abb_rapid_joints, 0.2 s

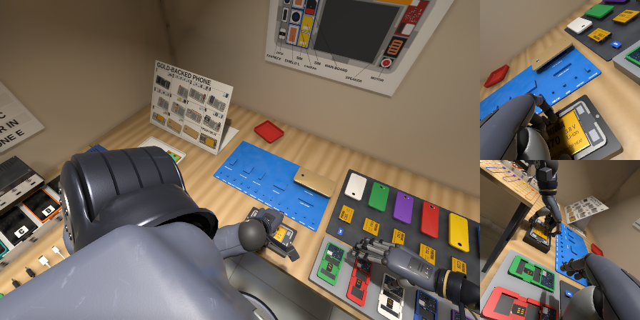R joints 26 25 -35 85 84 -76 -73, 460 -65 89, -4 26 -97, -13 96 26, 96, tips 15 -12 123, 21 106 124, 4 106 125, -13 107 122, -28 104 102. L joints -27 15 -19 124 -20 -64 50, 339 188 24, 4 -7 -100, -94 -34 -1, 32, tips 15 -15 109, 16 -79 109, 6 -45 63, -10 -43 56, -22 -42 51. Torso joints 814. Base. Head 51 51. Camera 98 59 716, 39 49 -78, 78 -62 0
T_ROB_R: MoveAbsJ [26.1,25.0,-35.2,85.2,83.5,-76.0,-73.1], vmax, fine, tool0;
T_ROB_R: g_MoveTo 96.0;
T_ROB_R: Set_thumb [15.0,-12.1,123.1];
T_ROB_R: Set_index [21.1,105.7,124.2];
T_ROB_R: Set_middle [3.9,106.3,125.3];
T_ROB_R: Set_ring [-12.5,106.7,121.6];
T_ROB_R: Set_little [-28.2,104.4,102.2];
T_ROB_L: MoveAbsJ [-26.8,15.0,-18.8,123.8,-20.4,-64.0,50.0], vmax, fine, tool0;
T_ROB_L: g_MoveTo 31.9;
T_ROB_L: Set_thumb [15.0,-15.0,108.6];
T_ROB_L: Set_index [15.8,-78.8,109.2];
T_ROB_L: Set_middle [6.3,-45.1,62.7];
T_ROB_L: Set_ring [-10.3,-42.8,56.3];
T_ROB_L: Set_little [-22.2,-41.6,50.9];
Set_torso [814.1];
Set_base [0.0,0.0,0.0];
Set_head [51.5,51.0];

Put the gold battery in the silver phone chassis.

T_ROB_R: Set_thumb [14.9,-12.0,123.1];
T_ROB_R: Set_ring [-12.6,106.7,121.6];
T_ROB_L: g_MoveTo 32.0;
T_ROB_L: Set_thumb [15.0,-14.0,110.6];
T_ROB_L: Set_index [15.8,-79.8,111.2];
T_ROB_L: Set_middle [6.3,-45.1,62.6];
T_ROB_L: Set_ring [-10.4,-43.0,56.2];
T_ROB_L: Set_little [-21.9,-41.5,50.8];
Set_base [0.1,0.1,0.0];
Set_head [51.3,51.0];
